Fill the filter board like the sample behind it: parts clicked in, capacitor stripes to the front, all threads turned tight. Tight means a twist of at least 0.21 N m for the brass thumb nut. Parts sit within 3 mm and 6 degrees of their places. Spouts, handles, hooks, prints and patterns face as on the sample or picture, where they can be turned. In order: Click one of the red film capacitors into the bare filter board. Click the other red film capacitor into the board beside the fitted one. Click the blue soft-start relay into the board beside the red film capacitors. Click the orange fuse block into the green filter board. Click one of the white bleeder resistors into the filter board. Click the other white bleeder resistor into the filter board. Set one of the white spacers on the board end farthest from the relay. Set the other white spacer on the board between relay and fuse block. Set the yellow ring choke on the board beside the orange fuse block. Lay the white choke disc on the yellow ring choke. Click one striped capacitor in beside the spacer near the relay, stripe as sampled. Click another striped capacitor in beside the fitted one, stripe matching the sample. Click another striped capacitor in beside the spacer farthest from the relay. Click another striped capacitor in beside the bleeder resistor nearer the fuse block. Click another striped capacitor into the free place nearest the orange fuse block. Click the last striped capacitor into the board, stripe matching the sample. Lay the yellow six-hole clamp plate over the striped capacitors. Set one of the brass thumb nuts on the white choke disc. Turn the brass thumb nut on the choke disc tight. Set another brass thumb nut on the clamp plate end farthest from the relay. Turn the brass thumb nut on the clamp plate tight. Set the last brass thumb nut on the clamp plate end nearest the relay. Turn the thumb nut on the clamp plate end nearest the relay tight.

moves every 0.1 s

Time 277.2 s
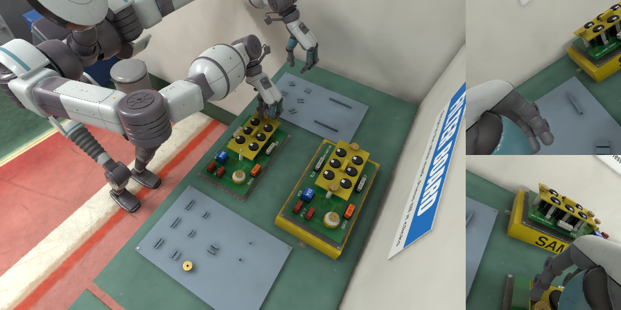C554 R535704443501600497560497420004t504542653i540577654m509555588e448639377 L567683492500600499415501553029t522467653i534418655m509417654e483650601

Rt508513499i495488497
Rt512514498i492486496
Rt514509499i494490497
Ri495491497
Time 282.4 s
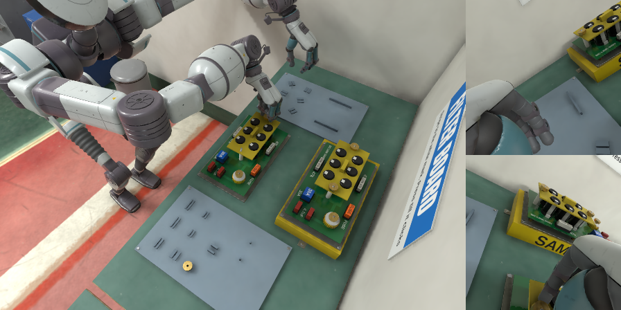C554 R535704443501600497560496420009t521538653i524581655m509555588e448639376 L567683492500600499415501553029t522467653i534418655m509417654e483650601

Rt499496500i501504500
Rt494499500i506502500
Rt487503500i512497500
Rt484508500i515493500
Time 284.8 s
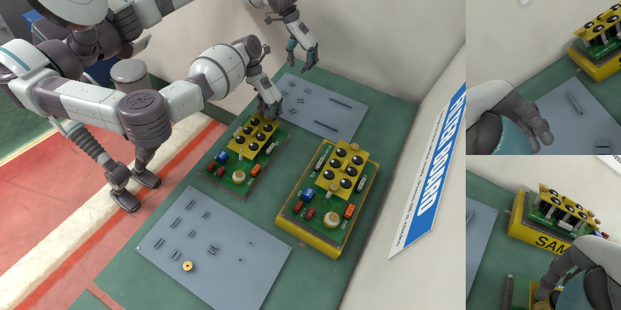C554 R535704443501600497560497420013t514536653i531583655m509555588e448639377 L567683492500600499415501553029t522467653i534418655m509417654e483650601

Rt493510499i507491499
Rt503511499i499490498
Rt510513499i493487497
Rt512513498i493487496
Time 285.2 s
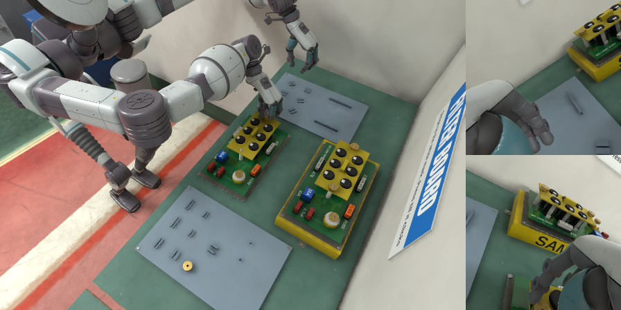C554 R535704443501600497560497420000t505547653i539572654m509555588e448639377 L567683492500600499415501553029t522467653i534418655m509417654e483650601

Rt513508499i495491497
Rt513508499i495491497
Rt514509498i494491496
Rt514510497i493491496
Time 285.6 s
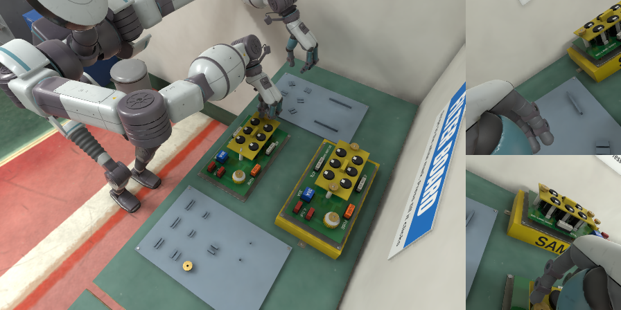C554 R535704443501600497560496420000t508544653i536574655m509555588e448639377 L567683492500600499415501553029t522467653i534418655m509417654e483650601

Rt515511496i493490495
Rt515512496i493489496
Rt515514495
Ri496486496
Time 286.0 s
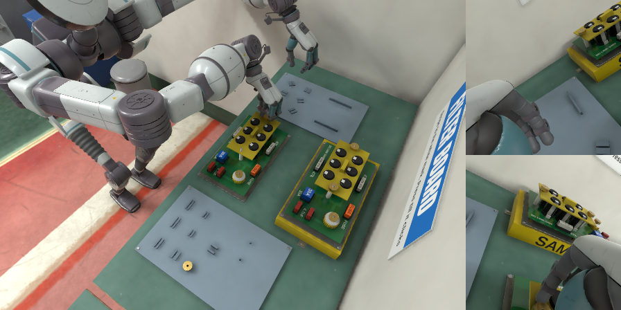C554 R535704443501600497560496420008t516539653i527579655m509555588e448639377 L567683492500600499415501553029t522467653i534418655m509417654e483650601

Rt510516495
Rt502498500i498502500
Rt501496500i500505500
Rt498497499i502504499
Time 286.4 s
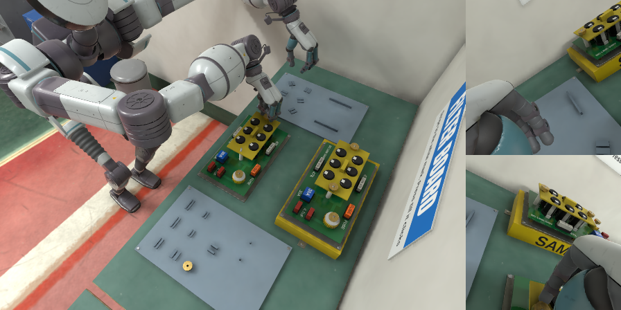C554 R535704443501600497560496420012t521537653i523582655m509555588e448639377 L567683492500600499415501553029t522467653i534418655m509417654e483650601

Rt493499499i508501499
Rt486504500i513496500
Rt484508500i514492500
Rt489510500i510491500
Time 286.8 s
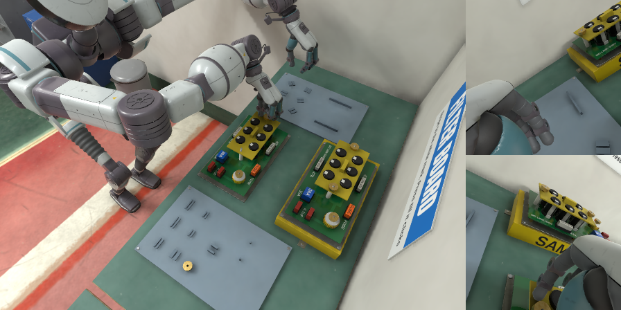C554 R535704443501600497560497420009t507539653i537580654m509555588e448639377 L567683492500600499415501553029t522467653i534418655m509417654e483650601

Rt499511500i502491499
Rt508513499i495488497
Rt512514498i492486496
Rt513509499i494490497
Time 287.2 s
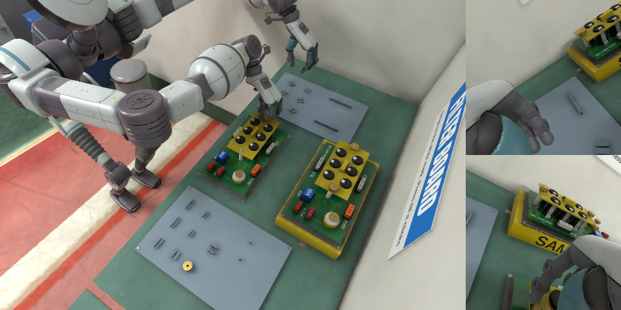C554 R535704443501600497560497420000t505547653i539573654m509555588e448639377 L567683492500600499415501553029t522467653i534418655m509417654e483650601

Rt514508499
Rt514508498i495491496
Rt515509498i494491496
Rt515511497i493490496
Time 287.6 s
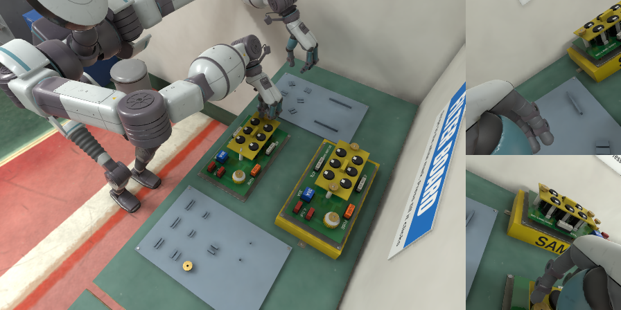C554 R535704443501600497560496420002t509543653i535575655m509555588e448639377 L567683492500600499415501553029t522467653i534418655m509417654e483650601

Rt515512496i493489495
Rt515513495i494488495
Ri495487495
Rt511516495
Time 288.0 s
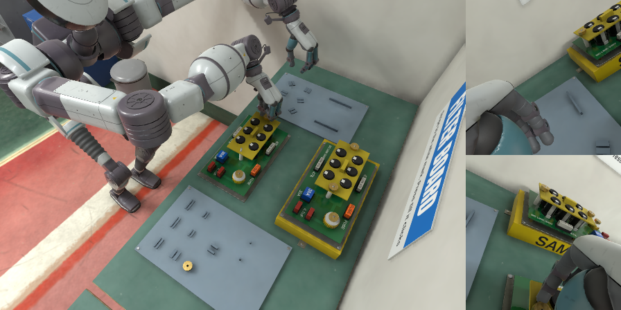C554 R535704443501600497560497420008t516539653i527579655m509555588e448639377 L567683492500600499415501553029t522467653i534418655m509417654e483650601

Rt504500500i498501500
Rt502497499i500504500
R500500500t500496499i500504500
Rt495498500i504502500
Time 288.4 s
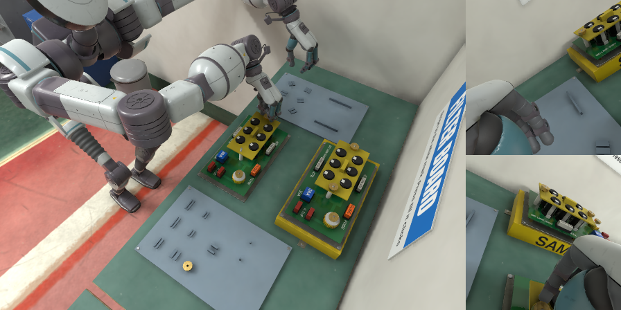C554 R535704443501600497560497420013t521536652i524583654m509555588e448639377 L567683492500600499415501553029t522467653i534418655m509417654e483650601

Rt488502500i511498500
Rt484507500i515494500
Rt486509500i513491500
Rt495510500i505491499
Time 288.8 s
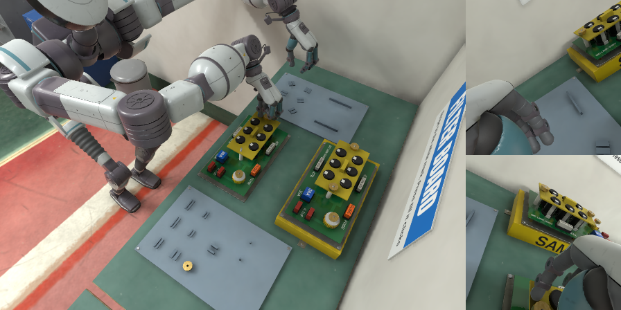C554 R535704443501600497560497420006t504540653i539578655m509555588e448639377 L567683492500600499415501553029t522467653i534418655m509417654e483650601

Rt505512499i497489498
Rt512514498i493486496
Rt514509499i494490497
hold
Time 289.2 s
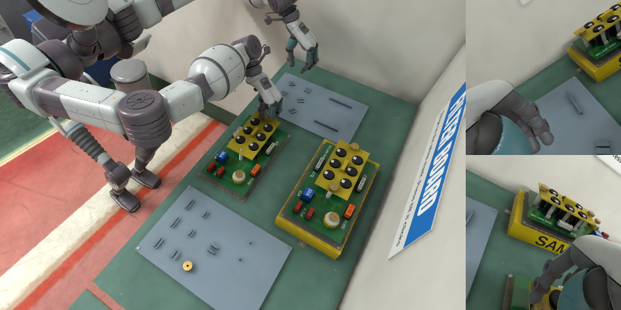C554 R535704443501600497560497420000t506546653i538573654m509555588e448639377 L567683492500600499415501553029t522467653i534418655m509417654e483650601

Rt514508499i495491497
Rt514509498i494491496
Rt514510497i493490496
Rt515511496i493489495
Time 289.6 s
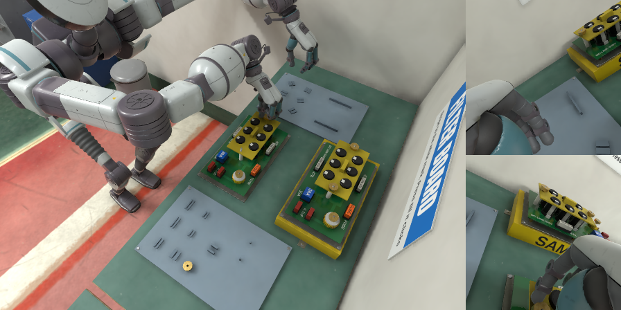C554 R535704443501600497560496420003t510542653i534576655m509555588e448639377 L567683492500600499415501553029t522467653i534418655m509417654e483650601

Rt515513495i494488495
Rt514514495i494487495
Rt512515495
Rt505500500i496501500
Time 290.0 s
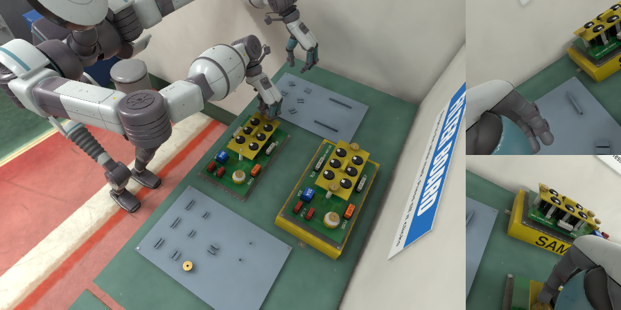C554 R535704443501600497560496420008t518539653i525579655m509555588e448639377 L567683492500600499415501553029t522467653i534418655m509417654e483650601

Rt502498500i499503500
Rt501496500i500505500
Rt498498499i503503499
Rt492500500i509500500
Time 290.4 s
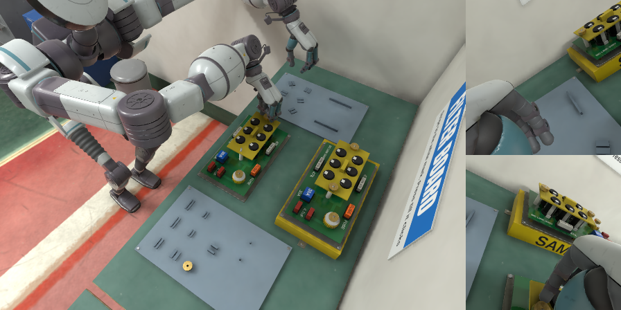C554 R535704443501600497560497420014t520535653i524584654m509555588e448639377 L567683492500600499415501553029t522467653i534418655m509417654e483650601

Rt486505500i514495500
Rt484509500i514491500
Rt491510500i509491500
Rt501511499i500490498
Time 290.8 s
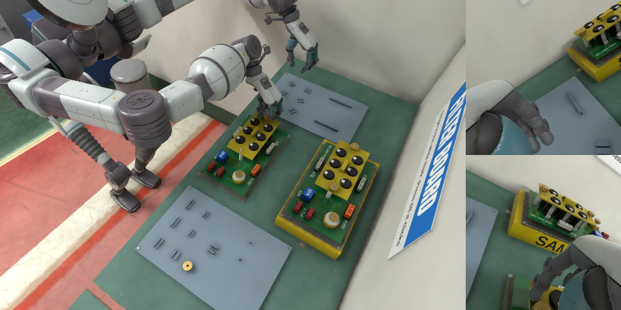C554 R535704443501600497560497420003t503543653i541576655m509555588e448639377 L567683492500600499415501553029t522467653i534418655m509417654e483650601

Rt510513499i494487497
Rt512514498i493486496
R500500500t513509499i494490497
Rt513508499
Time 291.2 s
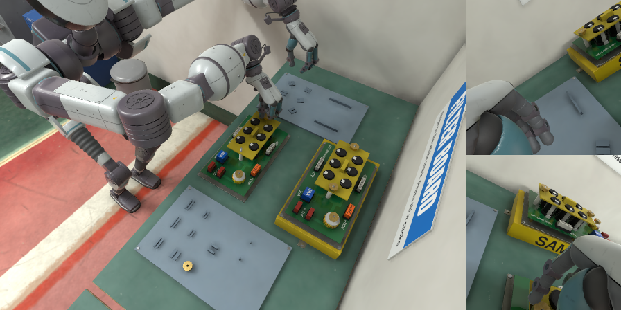C554 R535704443501600497560496420000t506546653i538573655m509555588e448639377 L567683492500600499415501553029t522467653i534418655m509417654e483650601

Rt514508498i494491496
Rt515509497i494490495
Rt515511496i493490495
Rt515512496i493489495
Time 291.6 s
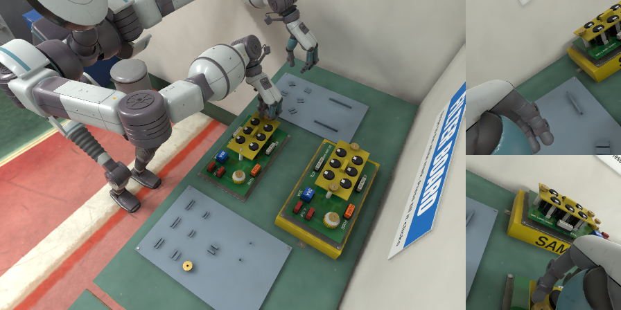C554 R535704443501600497560496420004t511542653i533577655m509555588e448639377 L567683492500600499415501553029t522467653i534418655m509417654e483650601

Rt515513496i494488496
Rt513515495i495487495
Rt512516495
Rt504499500i497502500
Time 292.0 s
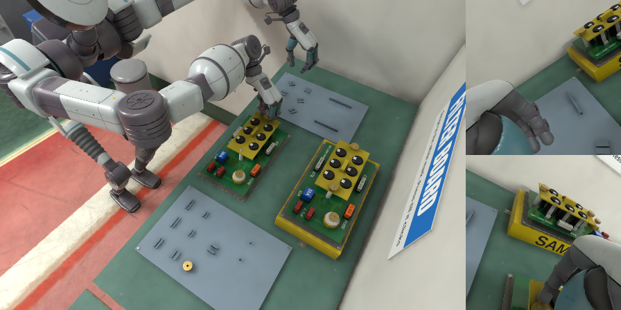C554 R535704443501600497560497420009t519539653i524580654m509555588e448639376 L567683492500600499415501553029t522467653i534418655m509417654e483650601

Rt502496500i500504500
Rt500496499i501504500
Rt495499500i507501500
Rt487503500i512497500
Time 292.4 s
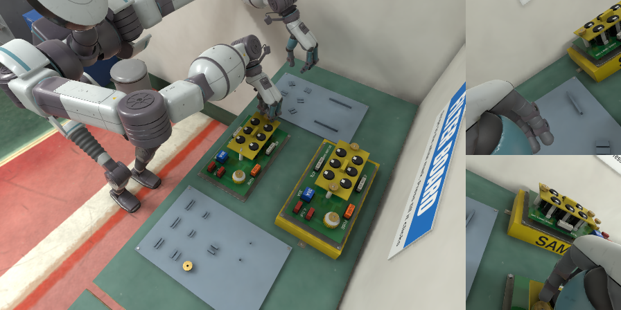C554 R535704443501600497560497420014t519535653i526584654m509555588e448639377 L567683492500600499415501553029t522467653i534418655m509417654e483650601

Rt484508500i515492500
Rt488510500i511491500
Rt497510499i503491499
Rt507512499i496488497
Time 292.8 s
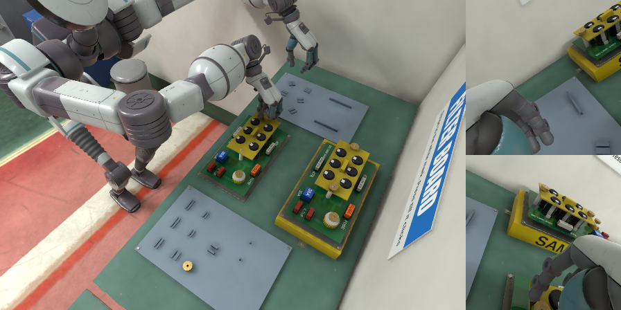C554 R535704443501600497560497420000t503545653i541575654m509555588e448639377 L567683492500600499415501553029t522467653i534418655m509417654e483650601

Rt512514498i493486496
Rt514509499i494490497
hold
Rt513509498i494490496
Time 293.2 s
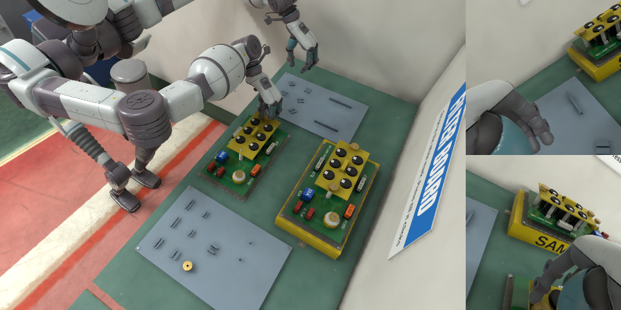C554 R535704443501600497560496420000t507545653i537574655m509555588e448639377 L567683492500600499415501553029t522467653i534418655m509417654e483650601

Rt514510498i494490496
Rt515511497i493489495
Rt515512496i493488495
Rt514513495i494487495
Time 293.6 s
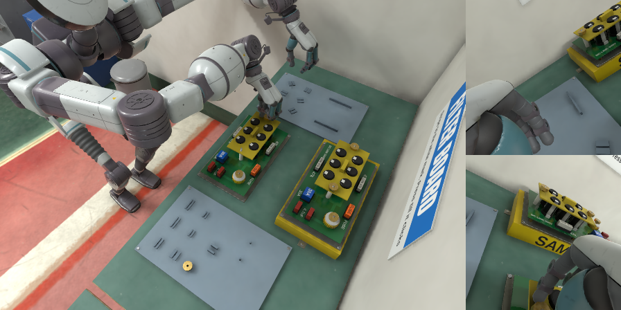C554 R535704443501600497560497420006t514541653i531578655m509555588e448639376 L567683492500600499415501553029t522467653i534418655m509417654e483650601

Rt512515495i495486495
Rt511515495i497486495
Rt504500499i497501499
Rt502497500i499504500
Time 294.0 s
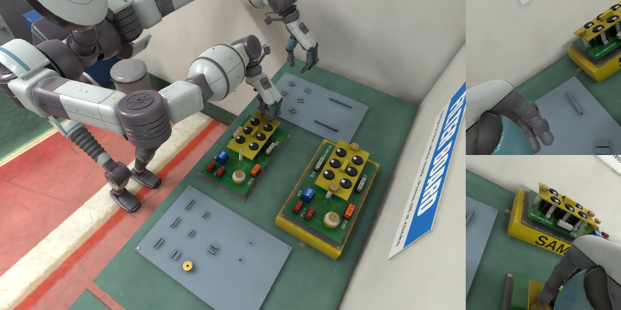C554 R535704443501600497560497420009t520539653i524580655m509555588e448639376 L567683492500600499415501553029t522467653i534418655m509417654e483650601

Rt501495500i500504500
Rt497497500i504502500
Rt490501500i510499500
Rt484506500i514494500
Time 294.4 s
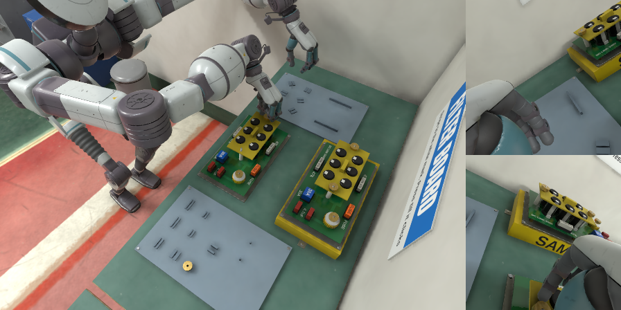C554 R535704444501600497560497420014t519535653i526584655m509555588e448639377 L567683492500600499415501553029t522467653i534418655m509417654e483650601

Rt485509500i513492500
R500501500t493509499i507491499
Rt503511499i499489498
Rt510514498i493487496
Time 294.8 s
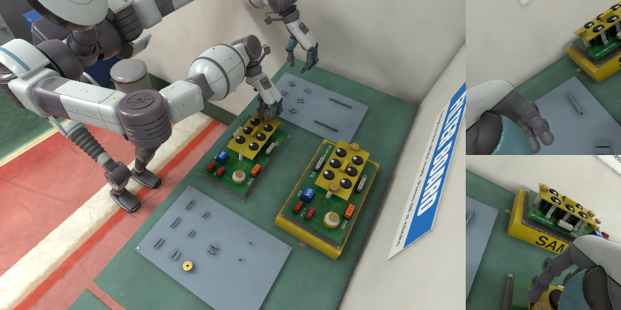C554 R535704443501600497560497420000t504546653i540573654m509555588e448640377 L567683492500600499415501553029t522467653i534418655m509417654e483650601

Rt512513498i493487496
Rt513508499i495491497
Ri495491497
Rt514508498i494491496
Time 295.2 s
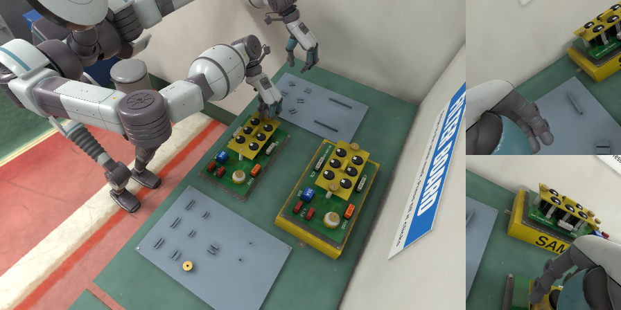C554 R535704443501600497560496420000t508545653i537573654m509555588e448640377 L567683492500600499415501553029t522467653i534418655m509417654e483650601

Rt514510497i493491496
Rt514511496i493490495
Rt514512496i493489496
Rt514513496i495488496
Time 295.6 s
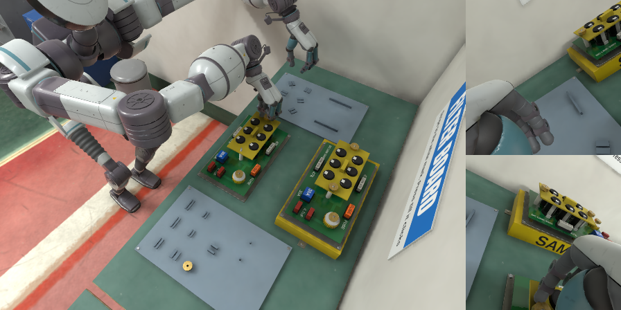C554 R535704443501600497560497420005t513541653i529578655m509555588e448640377 L567683492500600499415501553029t522467653i534418655m509417654e483650601

Ri496487496
Rt512515495
Rt506497500i497503500
Rt503495500i499505500
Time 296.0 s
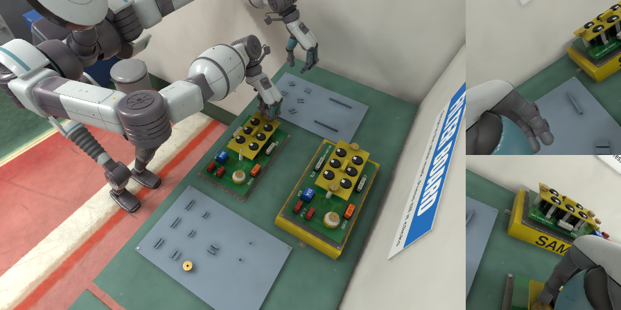C554 R535704443501600497560497420009t519539653i524580655m509555588e448640376 L567683492500600499415501553029t522467653i534418655m509417654e483650601

Rt500496500i502504500
Rt494499500i508501500
Rt487503500i513496500
Rt484507500i515492500
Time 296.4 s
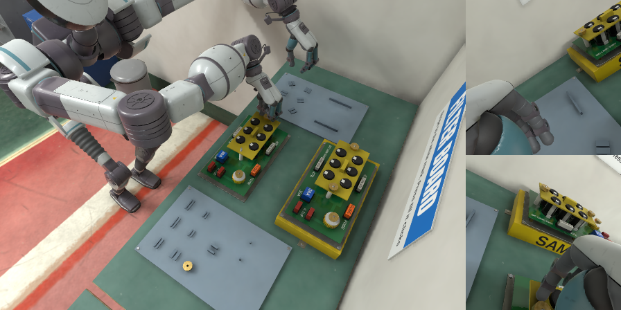C554 R535704444501600497560497420013t517536653i529584655m509555588e448640377 L567683492500600499415501553029t522467653i534418655m509417654e483650601

Rt489509500i510491499
Rt498510499i501490498
Rt508513499i495488497
Rt512514498i493486496
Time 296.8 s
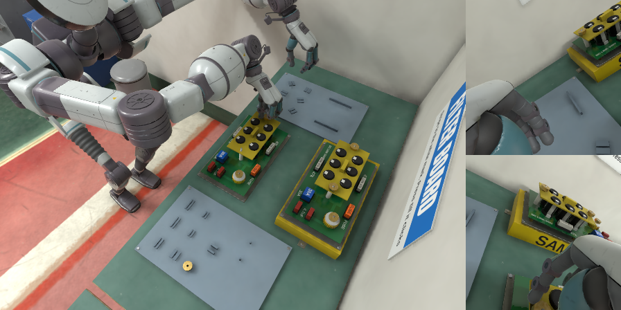C554 R535704443501600497560497420000t505547653i539572654m509555588e448640377 L567683492500600499415501553029t522467653i534418655m509417654e483650601

Rt513508499i494490497
Rt513508499i494491497
Rt513508498i494491496
Rt514509498i494491496
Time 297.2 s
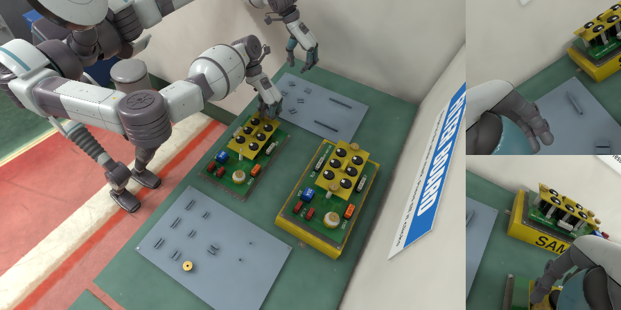C554 R535704443501600497560496420000t508545653i536574655m509555588e448639377 L567683492500600499415501553029t522467653i534418655m509417654e483650601

Rt515510497i494490496
Rt515511496i493489495
Rt515512495i493488495
Rt515514495
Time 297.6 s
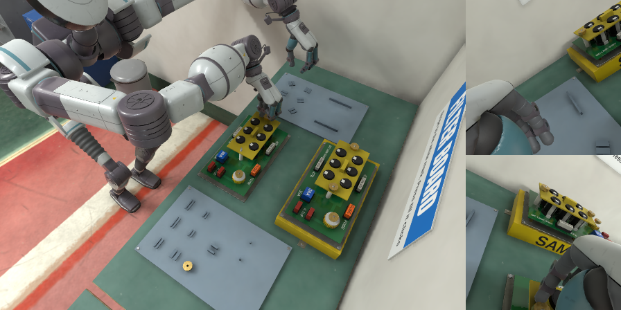C554 R535704443501600497560497420005t512541653i529578655m509555588e448640377 L567683492500600499415501553029t522467653i534418655m509417654e483650601

Ri497486496
Rt506499500i498501500
Rt505496500i499505500
Rt504496500
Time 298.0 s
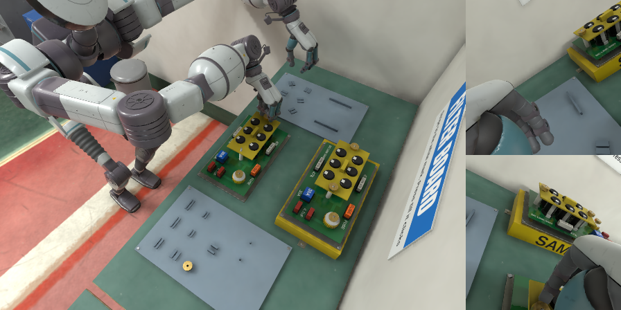C554 R535704443501600497560497420011t519538652i523582655m509555588e448640376 L567683492500600499415501553029t522467653i534418655m509417654e483650601

Rt497498500i505502500
Rt489501500i511498500
Rt484506501i515494500
Rt485508500i513492499
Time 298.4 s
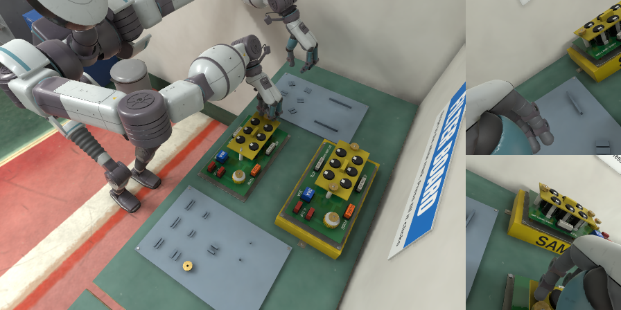C554 R535704444501600497560497420010t510538653i535581655m509555588e448640377 L567683492500600499415501553029t522467653i534418655m509417654e483650601

Rt494509500i505491499
Rt505512499i498489498
Rt512514499i493486497
Rt514509499i494490497
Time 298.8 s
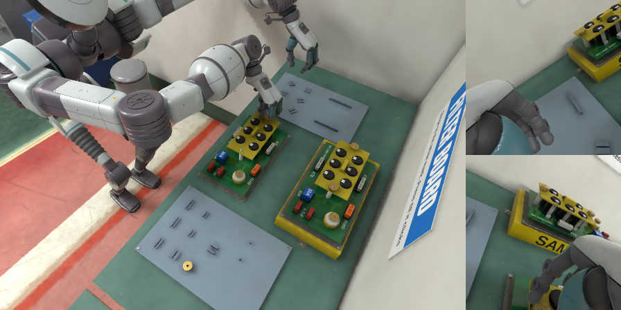C554 R535704443501600497560497420000t506547653i539572654m509555588e448640377 L567683492500600499415501553029t522467653i534418655m509417654e483650601

hold
Rt513508498i494491496
Rt514509498i494491496
Rt514509497i493491496
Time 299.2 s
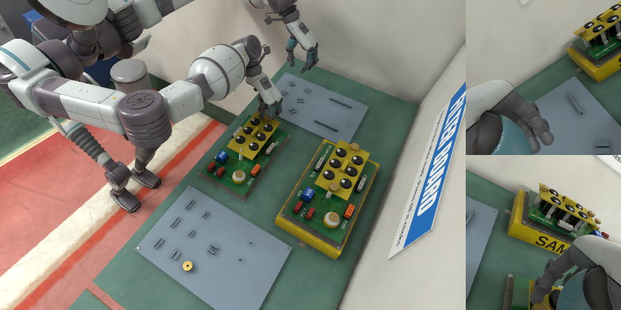C554 R535704443501600497560496420000t508545653i535575654m509555588e448640377 L567683492500600499415501553029t522467653i534418655m509417654e483650601

Rt515510497i493490496
Rt516511496i494489495
Rt516513496i495488496
Ri496487496
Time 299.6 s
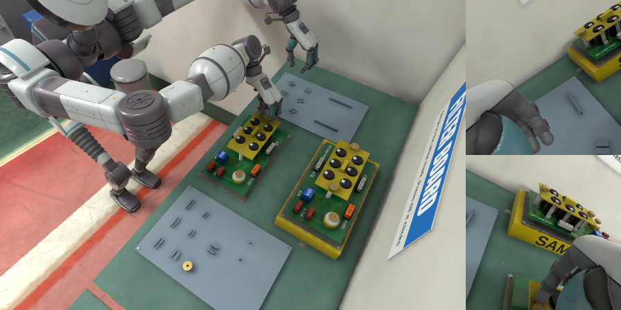C554 R535704443501600497560497420006t513541652i528579655m509555588e448640376 L567683492500600499415501553029t522467653i534418655m509417654e483650601

Rt508498500i496501500
Rt506496500i497503500
Rt505495500i499505500
Rt500497500i503503499
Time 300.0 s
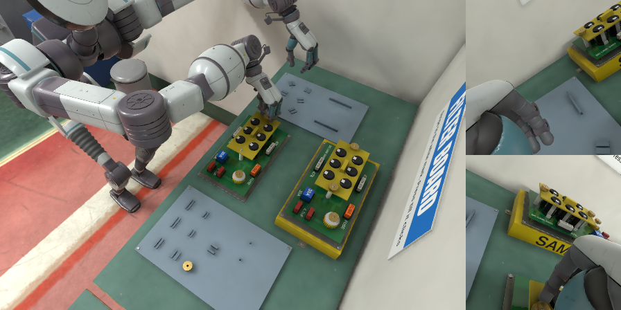C554 R535704443501600497560497420012t520537653i523583655m509555588e448640377 L567683492500600499415501553029t522467653i534418655m509417654e483650601

Rt492500500i509500499
Rt486504500i514495500
Rt484508500i514492500
Rt490509500i508491500
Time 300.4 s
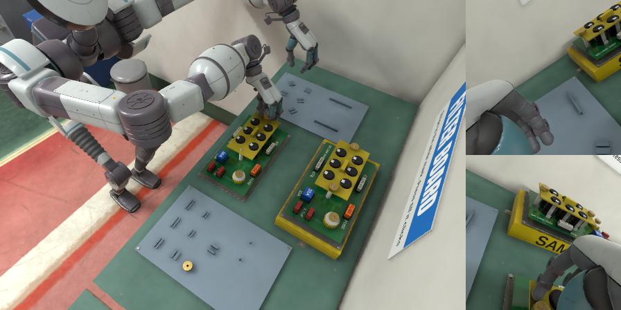C554 R535704444501600497560497420007t507540653i538580655m509555588e448640377 L567683492500600499415501553029t522467653i534418655m509417654e483650601

Rt500511500i500490499
Rt509513499i494487497
Rt512514498i493486496
Rt513508499i494491497
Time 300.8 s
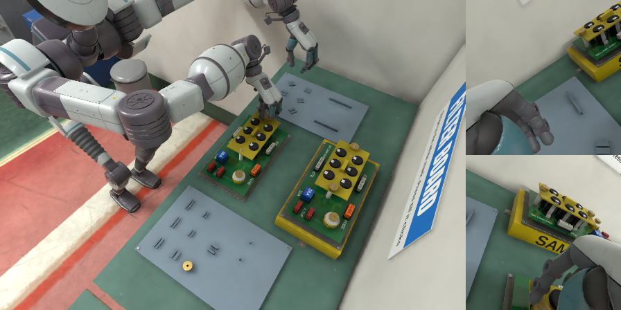C554 R535704444501600497560497420000t505548653i538572654m509555588e448640377 L567683492500600499415501553029t522467653i534418655m509417654e483650601

Rt514507499
Rt514507498i494491496
Rt515508498i494491496
Rt516509497i494491495
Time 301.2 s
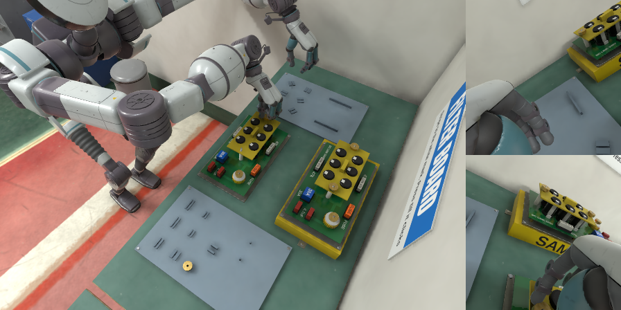C554 R536704443502600497560496420000t507545652i534575655m509555588e448640377 L567683492500600499415501553029t522467653i534418655m509417654e483650601

Rt516510496i493490495
Rt517511496i494489495
Rt517512496i494488496
hold
